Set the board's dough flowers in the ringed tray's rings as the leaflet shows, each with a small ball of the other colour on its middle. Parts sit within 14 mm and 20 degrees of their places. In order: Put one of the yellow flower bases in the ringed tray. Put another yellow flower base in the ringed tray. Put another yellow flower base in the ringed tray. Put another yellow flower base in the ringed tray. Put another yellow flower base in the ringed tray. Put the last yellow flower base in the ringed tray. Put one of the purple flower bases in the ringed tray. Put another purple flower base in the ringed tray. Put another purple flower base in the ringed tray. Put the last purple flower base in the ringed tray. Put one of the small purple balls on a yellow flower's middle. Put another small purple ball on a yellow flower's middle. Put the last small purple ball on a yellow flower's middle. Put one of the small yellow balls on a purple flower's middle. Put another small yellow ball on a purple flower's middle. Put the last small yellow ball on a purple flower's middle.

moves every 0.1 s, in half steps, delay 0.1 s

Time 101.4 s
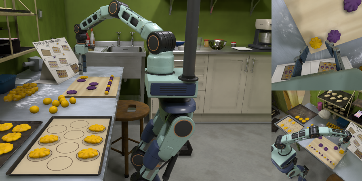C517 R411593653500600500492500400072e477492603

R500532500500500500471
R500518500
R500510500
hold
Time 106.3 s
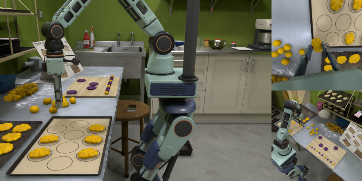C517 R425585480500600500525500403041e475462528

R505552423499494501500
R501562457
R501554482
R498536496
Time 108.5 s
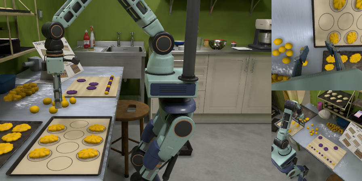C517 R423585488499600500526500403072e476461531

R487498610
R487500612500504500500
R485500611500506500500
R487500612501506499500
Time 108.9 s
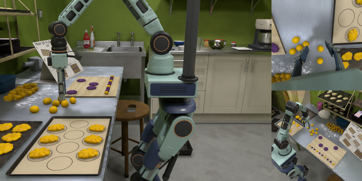C517 R420585512500600500522500402072e479458542

R487500610501504499500
R485500611500504500500
R485500608501504501500
R487502610503506500500e502506548
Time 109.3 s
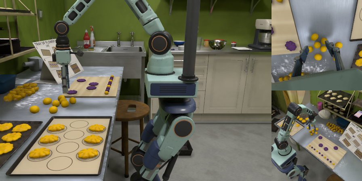C517 R417585536500600499519499402072e481457552

R488504608
R487510610500504500500
R488516600500504500500
R492522574
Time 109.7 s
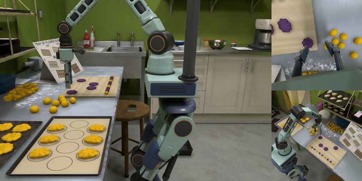C517 R414586559500600499515499401072e481459563

R495524544501502501500
R498516517501502501500
hold
hold
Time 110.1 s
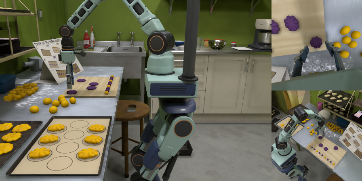C517 R413590568500600499514499401072e479462568

hold
R502518504500502500500
R505536507500504500500
R503540506
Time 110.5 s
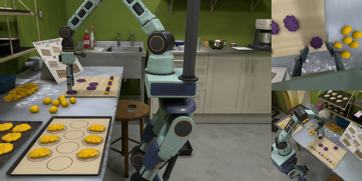C517 R413593568500600500513500401072e478463568

R501532501500500500471
R500520500
R500510500
hold
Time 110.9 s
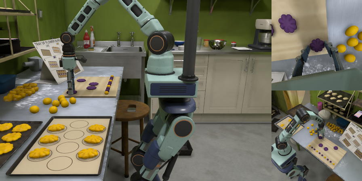C517 R413599569500600500512500401058e475466569

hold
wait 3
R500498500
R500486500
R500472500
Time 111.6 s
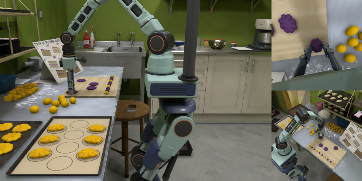C517 R413598569500600500512500401043e475466569

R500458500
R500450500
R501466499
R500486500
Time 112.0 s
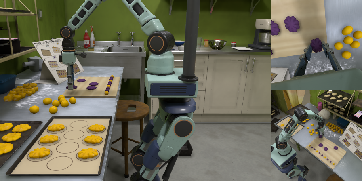C517 R413590569500600500512500401043e479462568

hold
hold
R503492481
R507482460
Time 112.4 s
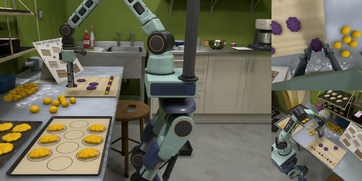C517 R413589569500600500512500401043e480461568

R514482429501498501500
R518488406
R520494391501496499500
R523496389500496497500
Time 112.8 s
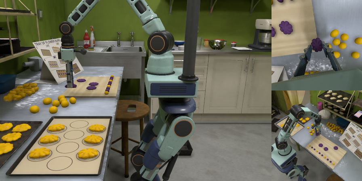C517 R416585555499600500513500401043e482457560

R523498391499496499500
R523500389e500496462
R522500387500496500500e497498462
R520500391
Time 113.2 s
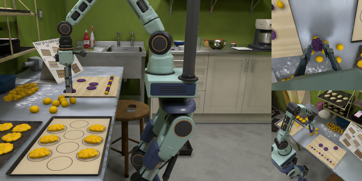C517 R421585531500600500516500401043e483455550

R520500391497496500500
R522500390
R522500393499498499500
R523500391500496500500
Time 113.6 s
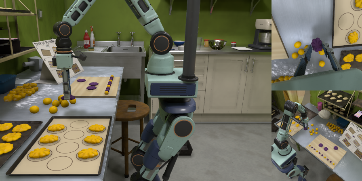C517 R426585506500600500518500402043e481456540

R522500390
R520500391497496500500
R520500389497496500500
R522500390500496500500
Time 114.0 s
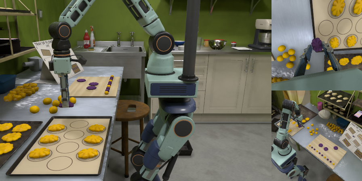C517 R431585483500600500521500402043e480458529

R523500389
R523500391497496500500
R523500391497496500500
R522500390e490534442
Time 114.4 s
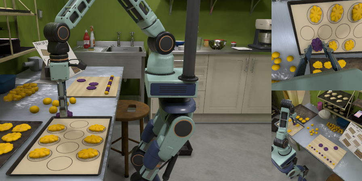C517 R436585459500600501524501403043e478463516

R522500387500496500500e490540440
R520500391
R522502393497496500500
R523508391
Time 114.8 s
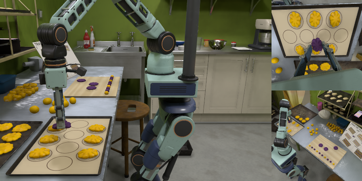C517 R441585435500600501526501403043e476472502

R522520393499496501500
R519532399
R514550426499498501500
R507562457
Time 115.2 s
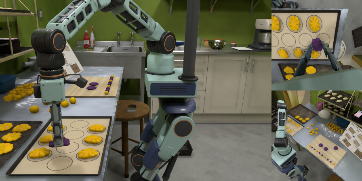C517 R446589411500600501528501404043e478486486

R503554481
R500536494
R499518501
R499510501500500500521
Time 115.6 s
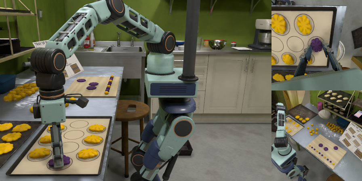C517 R447600405500600501529501404043e478495480

R500504500500500500500
hold
hold
hold
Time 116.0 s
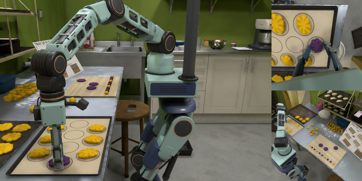C517 R447601406500600500529500404063e477495480

hold
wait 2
R499478501
R499456504
R498436528500502500500
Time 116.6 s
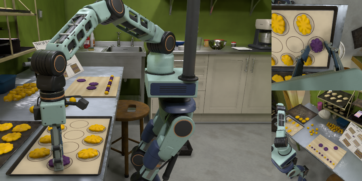C517 R447600406500600500529500404064e478494480

R498432558500504500508
R494446587500506500500e496420572
R494468605500508500500
R494488614501508499500
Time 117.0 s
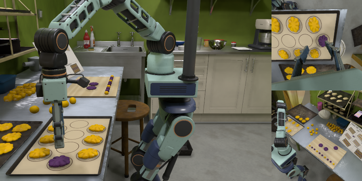C517 R446587417499600500526500403072e478480491

R495494612501508499500
R494498614501508499500
R494500614501508499500
R492500612501508499500
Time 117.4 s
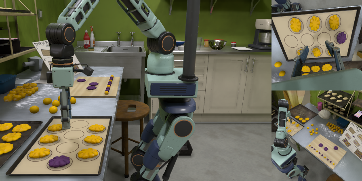C517 R445585442499600499520499402072e480466507

R492500612501508499500
R494500614501508499500
R495500612503508500500
R494500614503508500500
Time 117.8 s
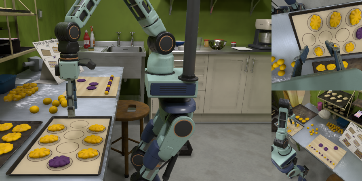C517 R443585466500600499514499401072e484457521

R493500615501508499500
R493500615501508499500e517482556
R493500615501508499500
R494500611501508499500
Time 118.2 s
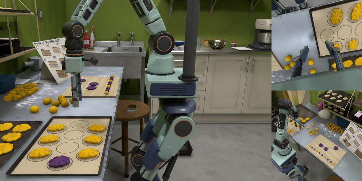C517 R441585492500600499508499400072e488452533

R494500611503508500500
R494500614503508500500
R494500614500508500500
R494500614500508500500
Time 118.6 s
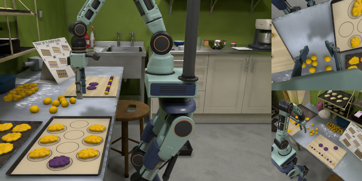C517 R440585516500600500502500400072e493449542

R495500612503508500500
R494500614503508500500
R493500615503508500500
R494500616501510499500
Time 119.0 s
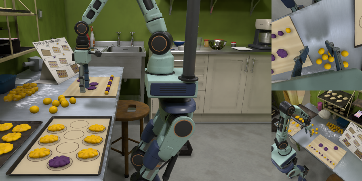C517 R439585541500600499496499400072e496448551

R495500612501508499500
R494502614501508501500
R494504614501508501500e497512548
R494508611501508501500
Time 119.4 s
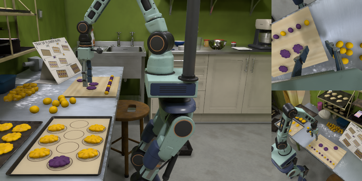C517 R437585566500600499490499401072e496450559

R495514606503508500500
R496522572501506499500
R496524543
R499516518
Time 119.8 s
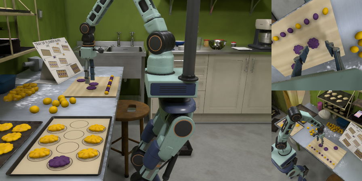C517 R436588587500600499484499401072e493454570

R500504506
hold
hold
R501520501
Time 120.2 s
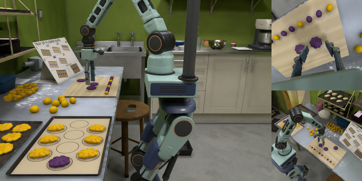C517 R436590589500600500484500401072e492455571

R503538506501502501500
R502540504
R500532500500500500471
R500520500
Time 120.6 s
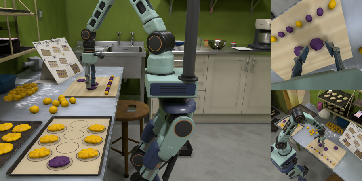C517 R436596590500600500483500401072e489457573

R500510500
hold
hold
hold
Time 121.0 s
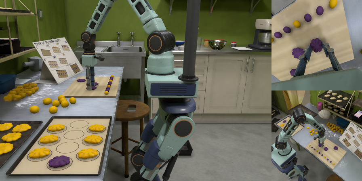C517 R436599590500600500483500401044e487459574

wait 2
R500500503
R500490503
R500474500500500500497
R501456499500500500490
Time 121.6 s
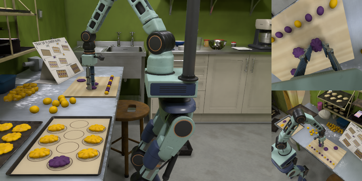C517 R436597590500600500483500401043e488458574

R500448500500500500490
R500466500500500500490
hold
R500500500500500500508
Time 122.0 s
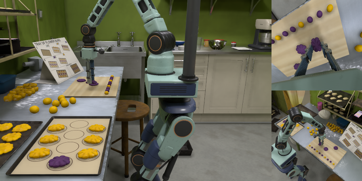C517 R436589590500600500483500401034e493454571

hold
hold
hold
hold
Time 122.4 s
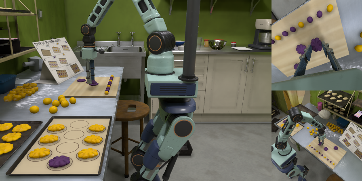C517 R436589590500600500483500401043e493454571

R501490484500498500500
R501482463500496500500
R503482432500494500500
R506486405500492500500
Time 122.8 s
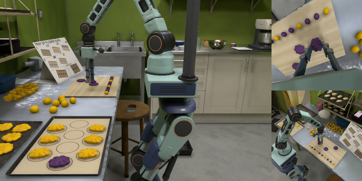C517 R437586584500600500485500401043e494453569

R506492395500492500500
R505496391500492500500
R505498391499492499500
R506500392499490499500
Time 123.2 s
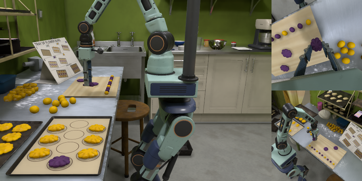C517 R438585561500600501491501400043e496449558

R506500392499490499500
R506500392499492499500
R506500389497492500500e493500472
R505500388499490501500e490502472
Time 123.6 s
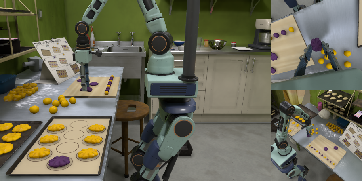C517 R439585538500600501498501400043e496448550

R505500391500490500500
R506500392499492499500
R506500389497492500500
R505500391497490500500
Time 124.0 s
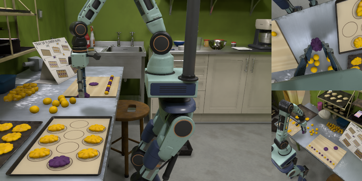C517 R441585514500600501505501400043e493449542

R506500389497490500500
R505500391500492500500
R505500391500492500500
R506500392497490500500
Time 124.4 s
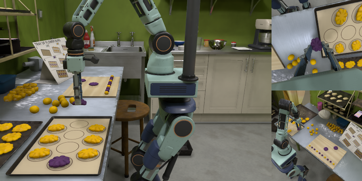C517 R442585490500600501512501401043e488452533

R506500392497490500500
R506500389499490501500
R505500391499492501500
R506500392497492500500
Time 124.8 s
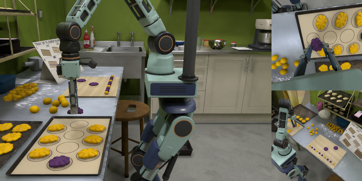C517 R444585466500600501519501402043e484457521

R506502392497490500500e476538446
R505508394500490500500e479544443
R506520395500492500500e480552436
R507534403499492501500
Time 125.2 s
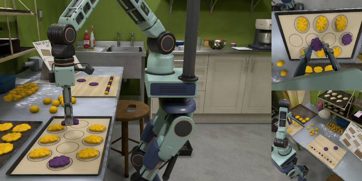C517 R445586442501600501525501403043e479466508

R504550428
R501562457497496500500
R501552482497498500500
R498534496
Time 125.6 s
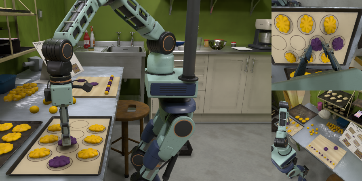C517 R446597429501600501529501404043e475478496

R500518500
R500510500499500501521
hold
hold
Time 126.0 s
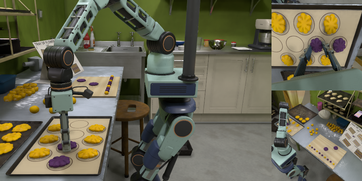C517 R446601428500600500529500404048e474480494

hold
hold
hold
R500478500
R500456506
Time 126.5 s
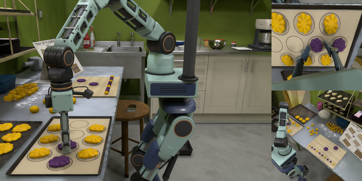C517 R446601428500600500529500404064e475480494

R499436531500502500500
R497434560500504500508
R494448587500506500500
R495472604501506499500
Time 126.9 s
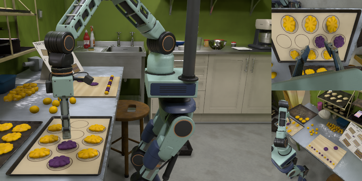C517 R445589435499600500528500404067e478471502

R495488612501506499500
R494496614501506499500
R495498615501506499500e513466566
R495500615501506499500
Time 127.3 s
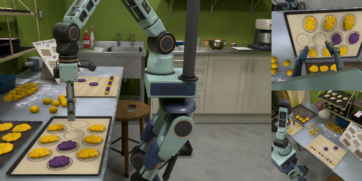C517 R444585458500600499523499403072e482460516

R493500615501506499500
R494500614503506500500
R495500612503508500500
R495500612501508499500
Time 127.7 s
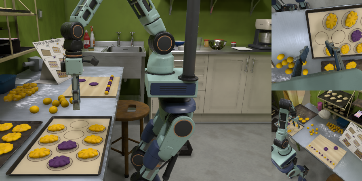C517 R443585483500600499519499402072e487453530

R492500612501506499500
R492500612501506499500
R495500615503506500500
R495500612501506501500
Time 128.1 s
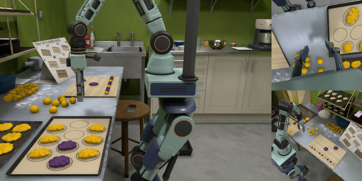C517 R442585508500600499514499401072e492450540

R494500614501506501500
R494500614501506499500
R495500612501508499500
R495500612503508500500
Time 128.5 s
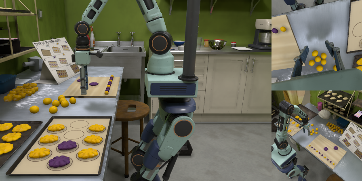C517 R440585533500600499509499400072e496448549

R495500612503506500500e508504542
R494500614500506500500
R494500614500506500500
R495500615503506500500
